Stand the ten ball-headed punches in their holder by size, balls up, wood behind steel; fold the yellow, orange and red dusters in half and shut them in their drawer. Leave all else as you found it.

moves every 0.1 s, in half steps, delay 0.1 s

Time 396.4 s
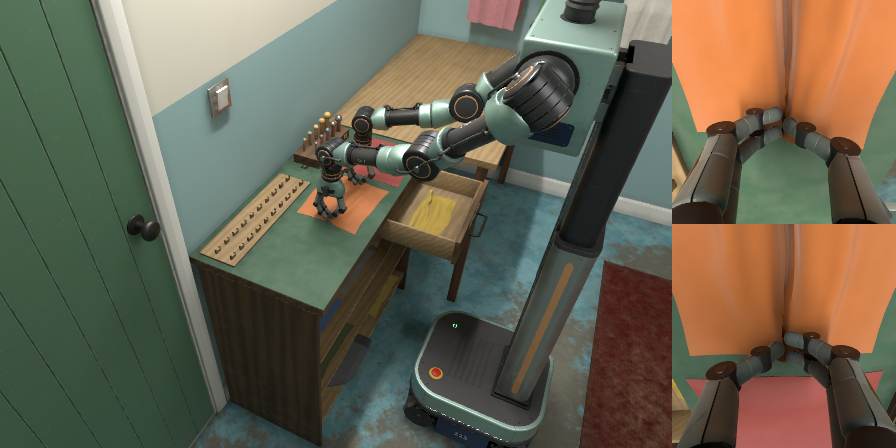C541 R522753599496600500410496544000t500492641i512508643m488510644e598669579 L498753553497600501590503456000t500507642i512490644m488490644e559667506

Rt500505498i500495498m500493498 Lt500495498
Rt500506498 L503500497500500503500t500494498i500507498m500507498
Rm500493498 Lt500493497i500508497
L504500499500500500500m500507497
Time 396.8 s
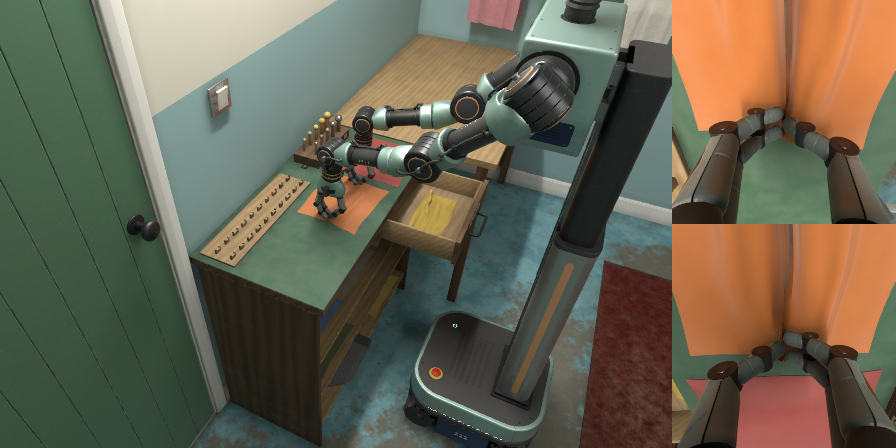C541 R522753599495600501410496544000t500492642i512507644m488509645e598669578 L498753553496600502590504456000t500507642i512491645m488491645e560667506

Ri500494499m500492498 Lm500508497
Rt500506497i500494498 L503500497
Rt500507497
Ri500494498m500492497
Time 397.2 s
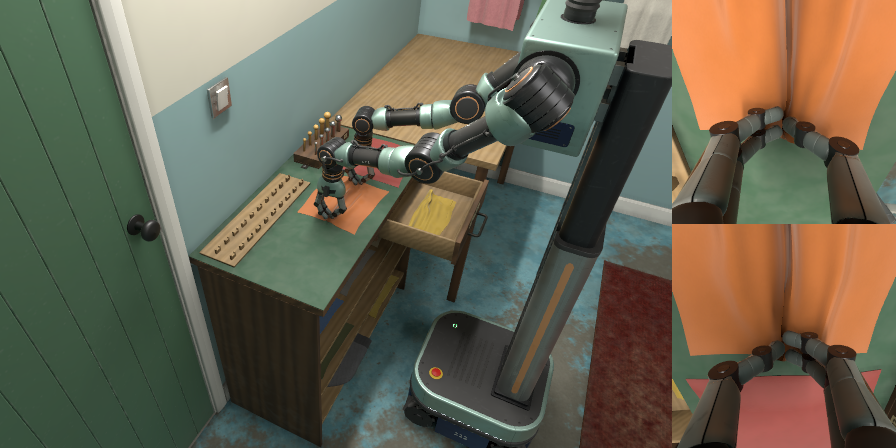C541 R522753599495600501410495544000t500492642i512507645m488508645e598669578 L498753553496600502590505456000t500507643i512491645m488491645e560667506

hold
hold
Ri500494497
Rt500508497
Rm500492497
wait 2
R504500499497500500500 L503498497501500499500
R504496499494500503500t500507497i500494498 L503494497506500497500t500494498i500507498m500507498
R504490501493500504500t500506498i500495498m500493498 L503488497506500497500i500506498
R503484500493500504500 L503484497507500499500m500506498
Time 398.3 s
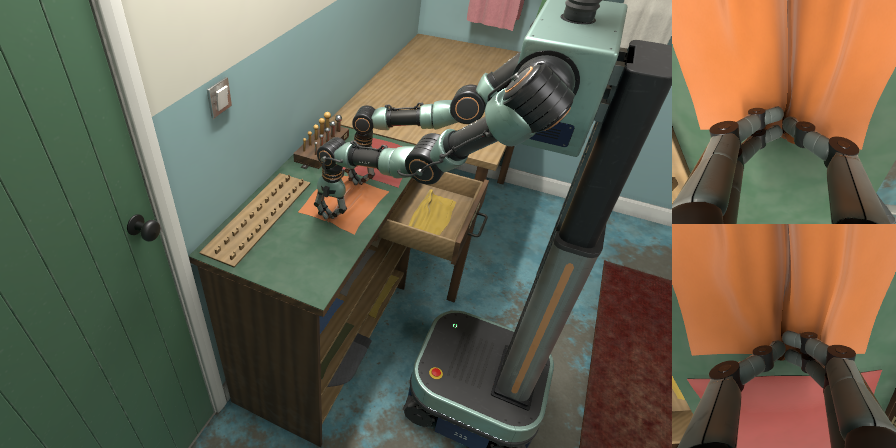C541 R522752599495600500410496544000t500493643i512507645m488508645e599670578 L499753553497600503590504456000t500507643i512491645m488491645e560668505

R501478499494500503500i500495498 L501478499507500499500i500506498
R503476500496500504500 L501474499508500497500
R503474500494500506500 L501472499508500497500m500505498
R504476499493500504500 L503474500507500499500
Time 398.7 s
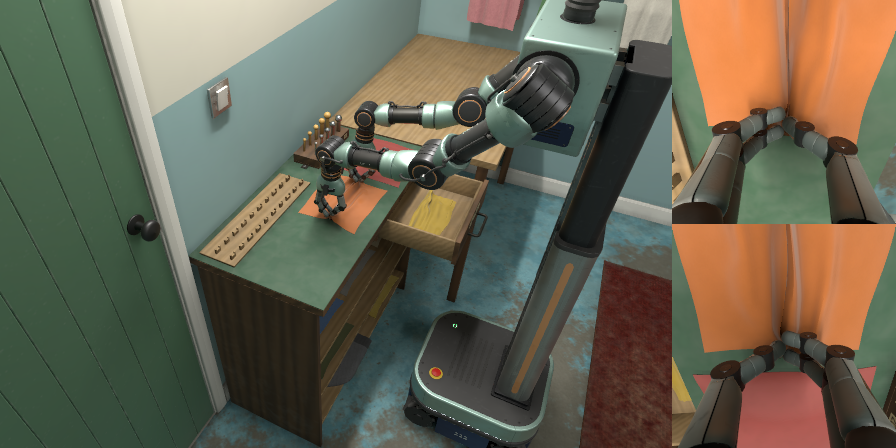C541 R522749599492600495411495545000t500493643i512506645m488506645e601672578 L499749553499600509590505456000t500507643i512494645m488493645e562671503

R503474500494500503500 L503474500506500497500
R503474500494500503500 L504474499506500497500
R503474500494500503500 L501474496507500499500
R504474499493500504500 L504474496508500497500
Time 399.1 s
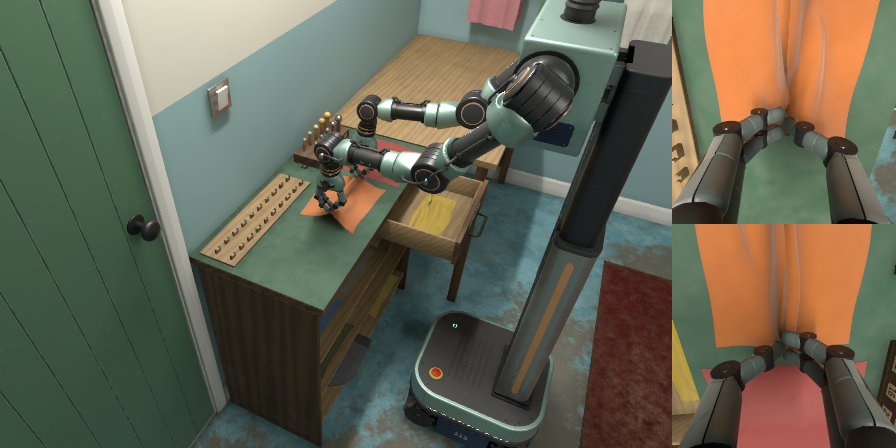C541 R523745598490599491411495545000t500493643i512506645m488506645e604673578 L499744553501599513590505456000t500507643i512494645m488493645e564672501

R506472497494500506500 L504474496508500497500
R508474497493500504500 L506476497507500499500
R507476499494500503500 L506476497507500499500
R507478499494502503500 L507476496508500497500
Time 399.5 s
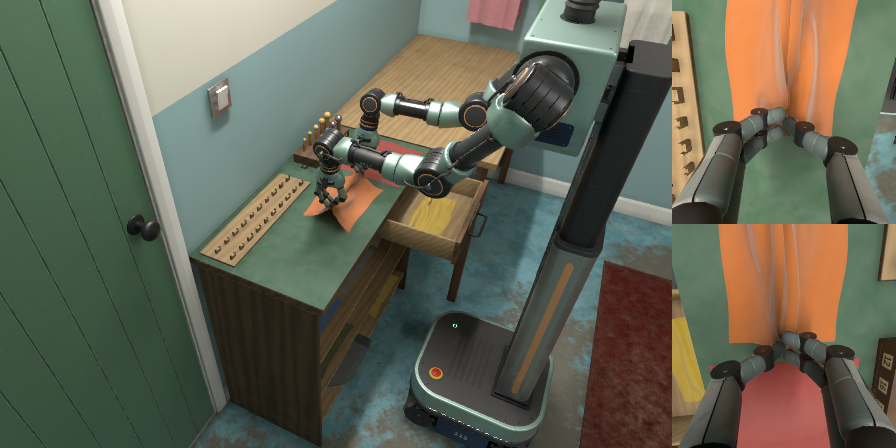C541 R523739598486598486411494545000t500493643i512506645m488506645e606675578 L499739553502598519590506457000t500507643i512494645m488493645e566674499

R507480496493502504500m500495498 L508480494508500497500
R510480496493500504500 L510482496506500497500
R514482494494500506500 L513482493507500499500
R518482493494500506500 L517482491508500497500
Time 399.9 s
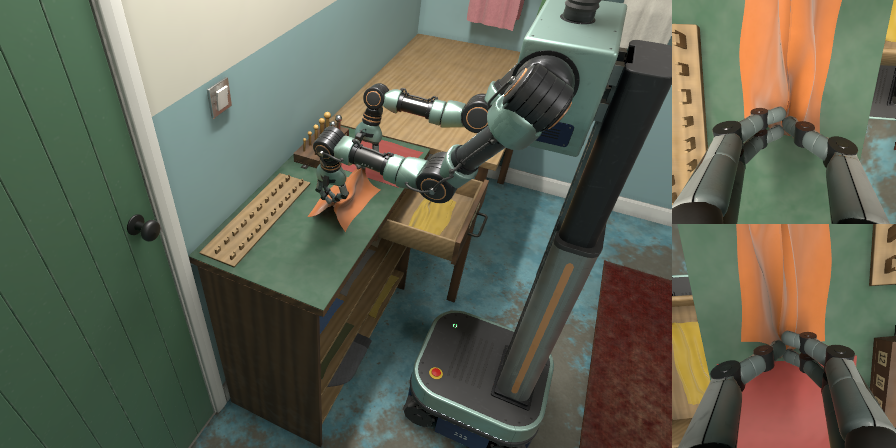C541 R524735598483597482411493546000t500493643i512506645m488506645e608676578 L501735552504597524590507457000t500507643i512494645m488493645e567676497

R520484491493500504500 L520484489508500497500
R521484490494500503500 L518484490508500497500m500505498
R520488491494500503500 L518488490506500497500
R517490491494500503500 L517490491504500499500
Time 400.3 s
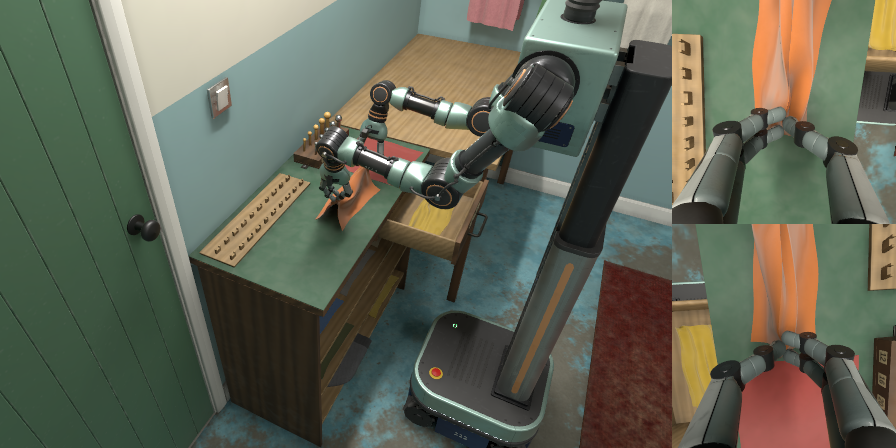C541 R528732596480596478412492546000t500493643i512505645m488506645e613679577 L504732550506595529590508457000t500507643i512494645m488493645e570679494

R513492496 L513492493504500499500
R510494496497500503500 L511494494504500499500
R506496497497500503500
R504498499
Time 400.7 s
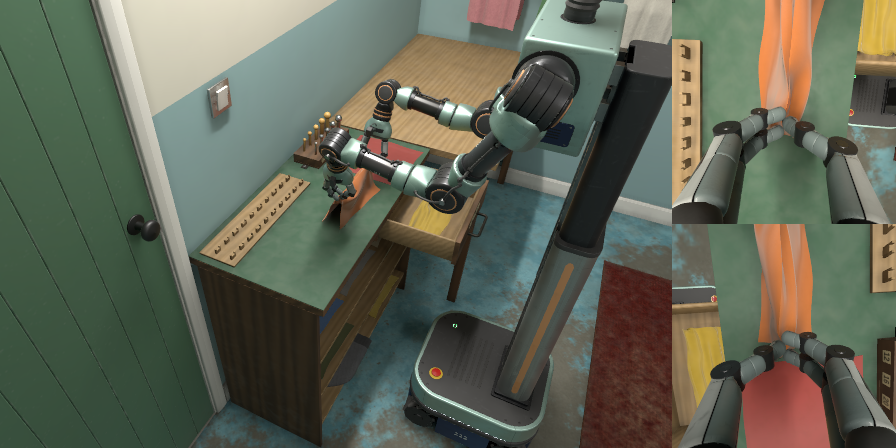C541 R530730595478595475412492547000t500493643i512505645m488506645e616681576 L506730549507594532590508458000t500507643i512494645m488493645e572680492

hold
hold
hold
hold
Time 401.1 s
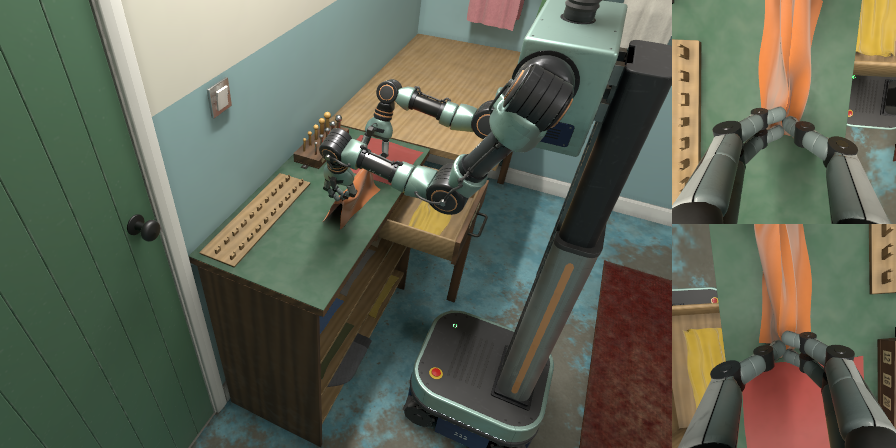C541 R531730595478594475412492547000t500493643i512505645m488506645e616681577 L507730549507594532590508458000t500507643i512494645m488493645e573680492

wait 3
B499500500
B491500500
B477499500
B461499500
B449498500
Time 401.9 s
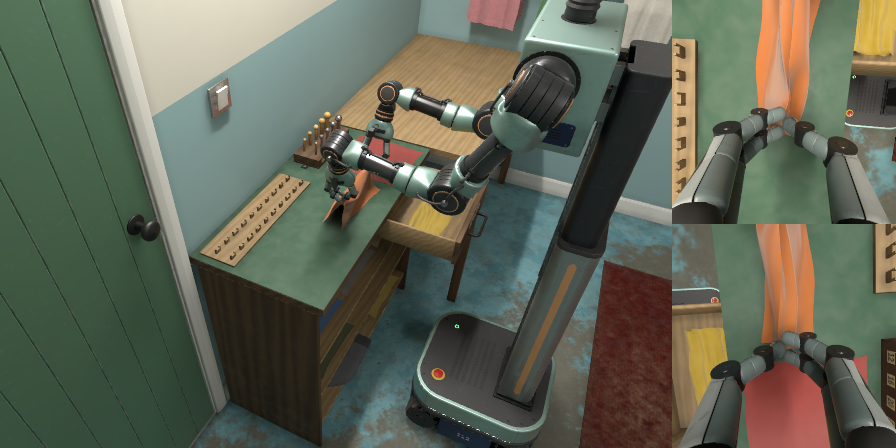C541 R533731594478594474412493547000t500493643i512505645m488506645e620681575 L509731548507594532590507458000t500507643i512494645m488493645e576680490

B442498500
B443498500
B448498500
B462498500
